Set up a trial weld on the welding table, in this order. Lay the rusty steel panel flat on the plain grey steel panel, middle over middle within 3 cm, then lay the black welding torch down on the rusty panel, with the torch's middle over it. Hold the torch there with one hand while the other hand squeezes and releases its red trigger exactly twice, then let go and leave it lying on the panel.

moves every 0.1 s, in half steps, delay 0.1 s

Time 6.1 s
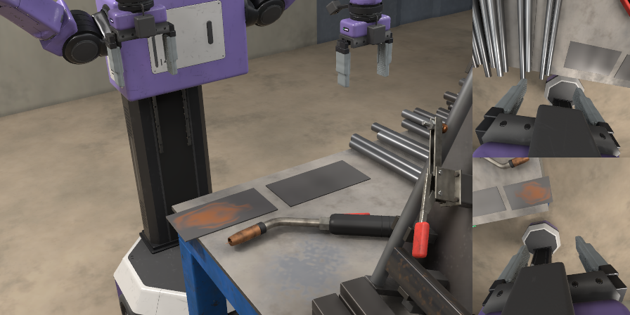C527 R451586518500600500412500453094e371537542 L560607554500600500411500454094e563535636

hold
R505508497500506500500
R511518493500514500500
R521534488499528502500
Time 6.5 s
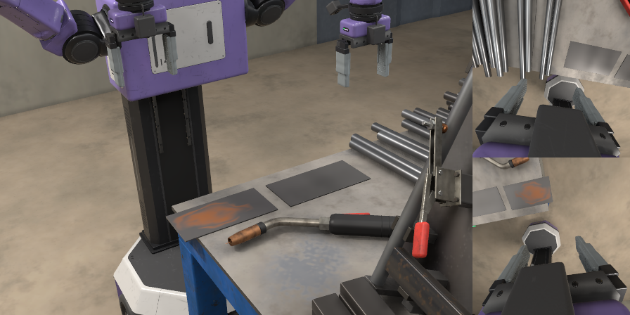C527 R451586518500600500411500454094e371537542 L560607554500600500411500454094e563535636

R529548482501538503500
R534558477501548503500
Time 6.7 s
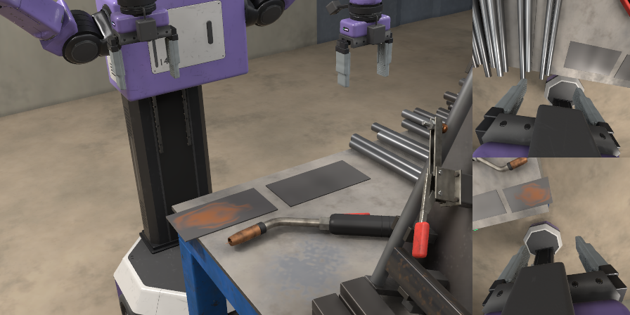C527 R452588517500600500409500459094e372537541 L560607554500600500411500454094e563535636

R537564476501552503500
R537566474499552502500
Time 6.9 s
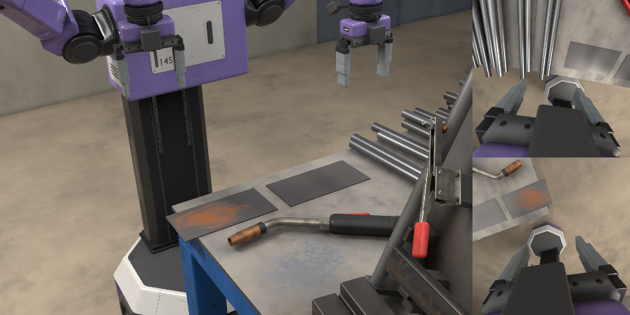C527 R455593515499600500405499470094e375538539 L560607554500600500411500453094e563535636

R537566476499552502500
R537566474500552500500
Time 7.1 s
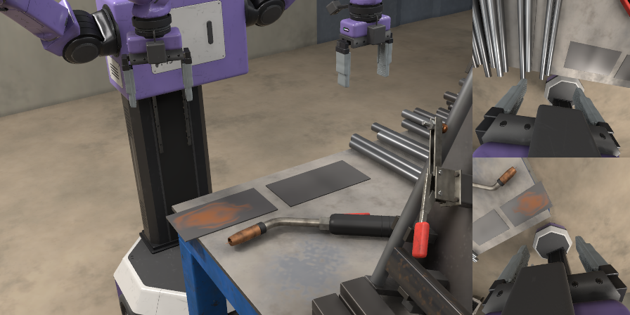C527 R458598513498600501401498484094e378538537 L560607554500600500411500453094e563535636

R539566475500554500500
R539566475500554500500
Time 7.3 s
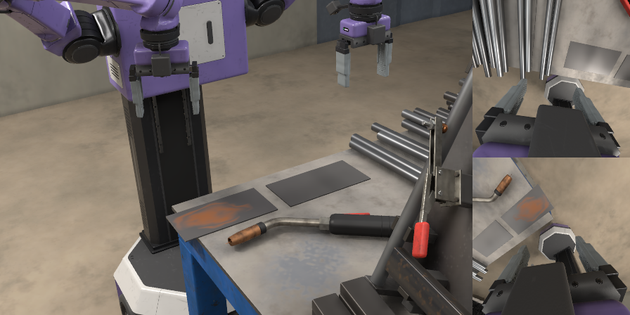C527 R461603511498600501400498499094e382539535 L560607554500600500411500454094e563535636

R539566475499554502500
R539566476499554502500
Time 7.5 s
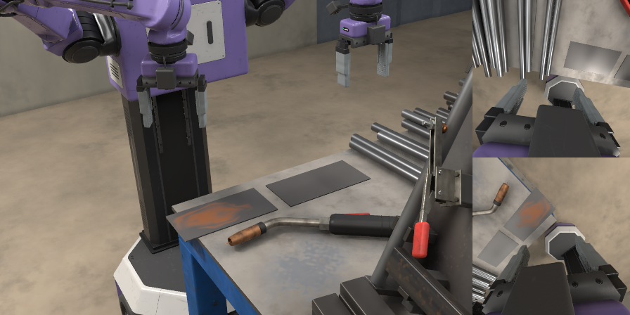C527 R464608509498600502401497514094e386541532 L560607554500600500411500454094e563535636

R539566475499552502500
R539566475499552502500
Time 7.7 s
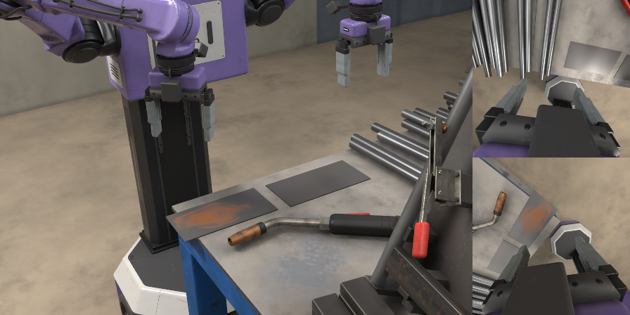C527 R467614507497600502404496528094e390543530 L560607554500600500411500454094e563535636

R539566475500552500500
R539566475500554500500
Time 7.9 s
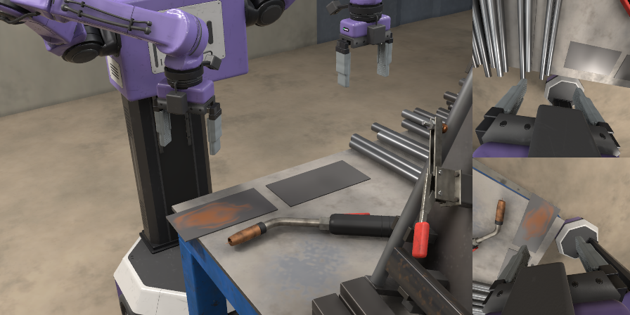C527 R470619505497600503409496541094e394545528 L560607554500600500411500454094e563535636

R539566475500554500500
R539566475499554502500
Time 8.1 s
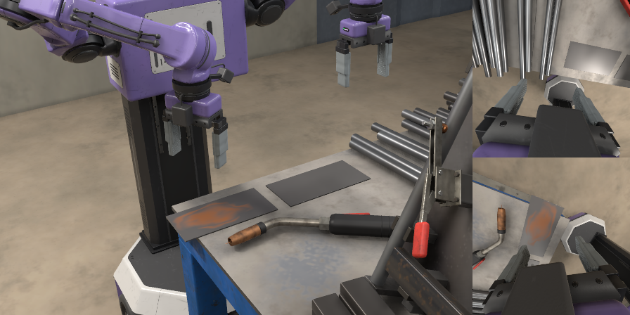C527 R473624503497600504416495554094e398547526 L560607554500600500411500454094e563535636

R539566475499554502500
R539566475499552502500
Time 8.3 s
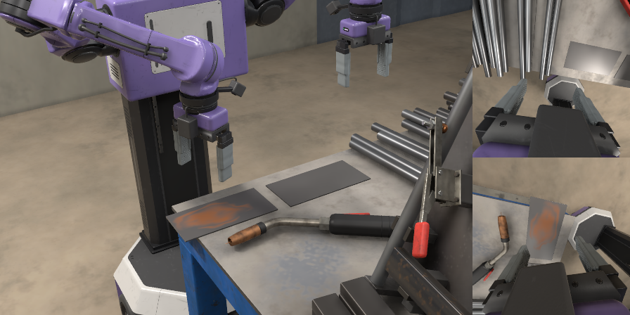C527 R476629501497600504425495566094e402550525 L560607554500600500411500454094e563535636

R539568476499552502500
R532576478500544500500
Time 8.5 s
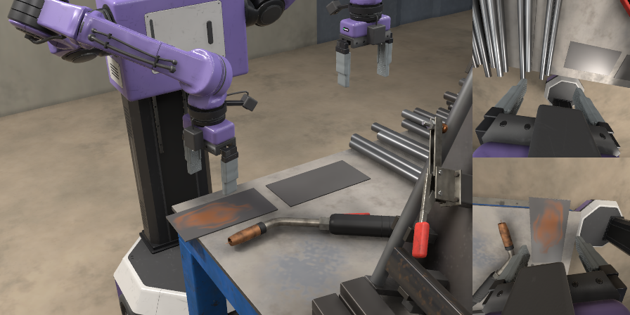C527 R479635499496600505436494576094e406553524 L560607554500600500411500454094e563535636

R523586486498532499500
R513584492498518499500
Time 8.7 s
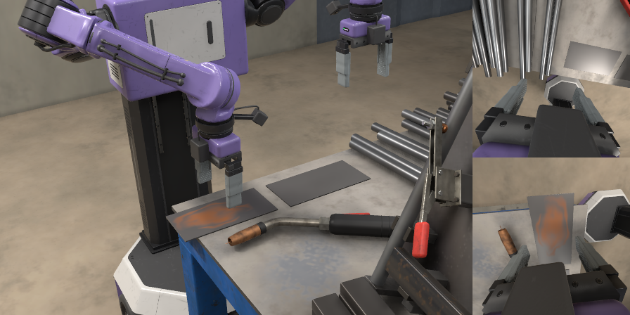C527 R482640497497600506447493584094e410557522 L560607554500600500411500454094e563535636

R506570495
R501546498
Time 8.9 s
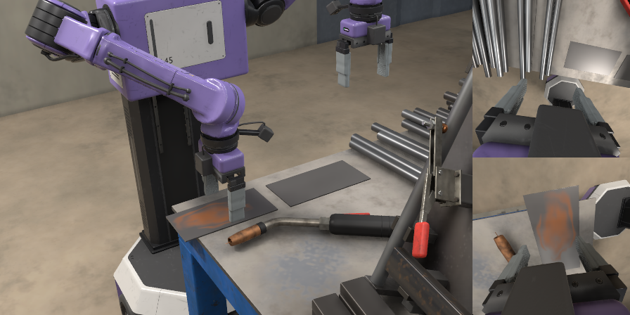C527 R483647496497600506452494588094e412561521 L560607554500600500411500454094e563535636

R500524500
hold
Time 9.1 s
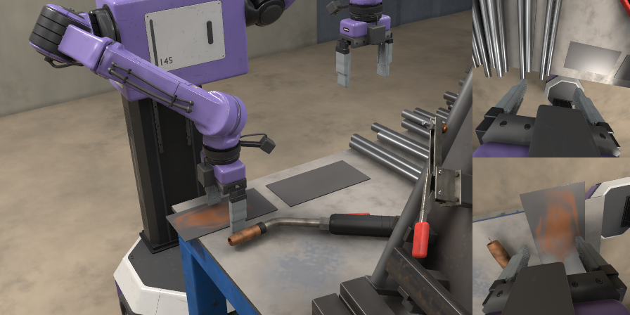C527 R484652496497600505453494588093e413563521 L560607554500600500411500454094e563535636

hold
R497510503
